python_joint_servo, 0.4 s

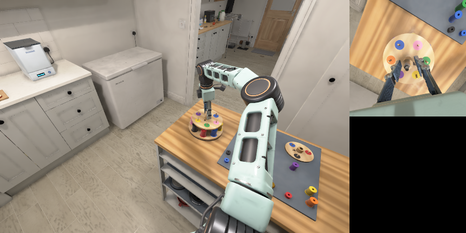R joints -136 -66 -121 62 -63 80 107, 632 -243 1008, -3 -17 -99, -99 13 1, 45. Torso joints 437. Base. Camera 2 115 1582, 74 -18 -65, -24 -97 0
arm.servo_j([-2.379, -1.156, -2.107, 1.077, -1.106, 1.400, 1.862])
arm.gripper.move(0.045)
torso.move(0.437)
base.move(0.000, 0.000, 0.000)

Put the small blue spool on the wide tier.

arm.servo_j([-2.381, -1.126, -2.091, 1.052, -1.088, 1.444, 1.840])
